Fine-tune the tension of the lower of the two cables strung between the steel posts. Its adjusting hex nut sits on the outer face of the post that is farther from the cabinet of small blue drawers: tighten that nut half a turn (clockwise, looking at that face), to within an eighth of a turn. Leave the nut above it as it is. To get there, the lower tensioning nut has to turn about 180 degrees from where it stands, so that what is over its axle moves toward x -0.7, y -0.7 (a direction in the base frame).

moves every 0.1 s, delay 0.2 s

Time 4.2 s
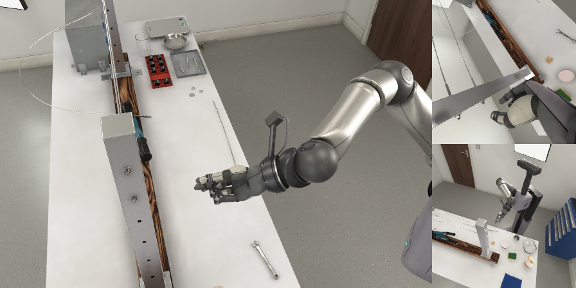C545 R492645365402490484486596525010t513524605i513555605m505537563r492534556e587630418

R479518488481500499500
R484514491485500499500
R490509493490500499500
hold
R499501498
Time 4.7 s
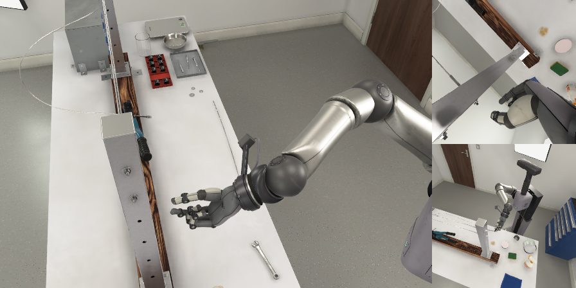C545 R483652360402487488487599498010t513524605i513555605m505537563r492534556e581638416

hold
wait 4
R501498499
hold
hold
hold
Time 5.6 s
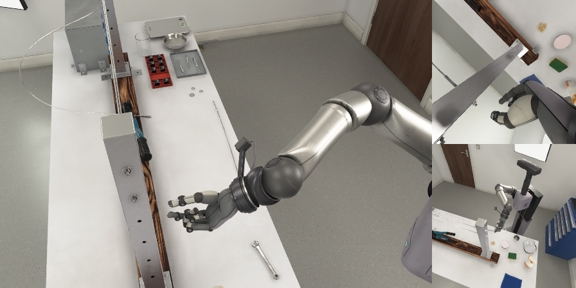C545 R483653360402487489487599497010t513524605i513555605m505537563r492534556e580639415

R493499500
R485498500500500499500
R476498501
R472498501501501498500
R471497503501501498500
R472497505501501498500
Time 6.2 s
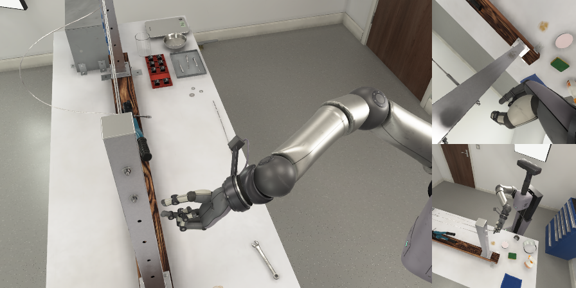C545 R477652360401488489488599497010t513524605i513555605m505537563r492534556e578641410

R477497507
R483498509500500499500
R490499508
R494499507
R498500504
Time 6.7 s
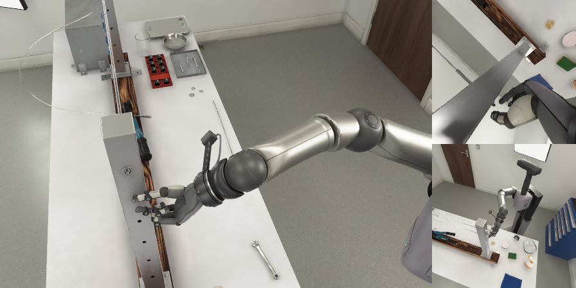C545 R467652362401491489491600498010t513524605i513555605m505537563r492534556e575646402

hold
hold
hold
R500499502t500505500i501496500
R500499504i501495500
R500499504t500505500
